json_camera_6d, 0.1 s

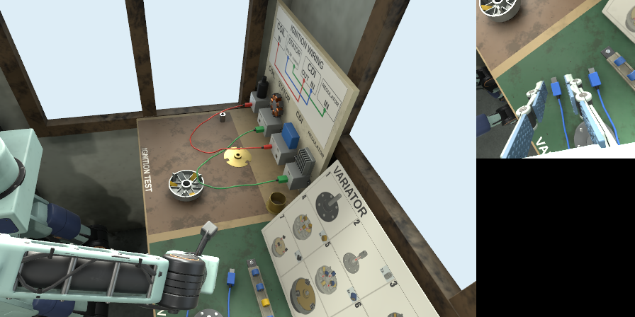R -89 243 750, -1 23 97, 99 16 -2, 34. Base. Camera 796, 9 -69 -72
{"arm": {"position": [-0.089, 0.243, 0.750], "rotation": [0.159, -0.961, 0.227, 0.987, 0.157, -0.025], "gripper": 0.034}, "base": [0.000, 0.000, 0.000]}

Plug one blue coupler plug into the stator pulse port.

{"arm": {"position": [-0.093, 0.252, 0.755], "rotation": [0.160, -0.961, 0.228, 0.987, 0.158, -0.026], "gripper": 0.034}, "base": [0.000, 0.000, 0.000]}
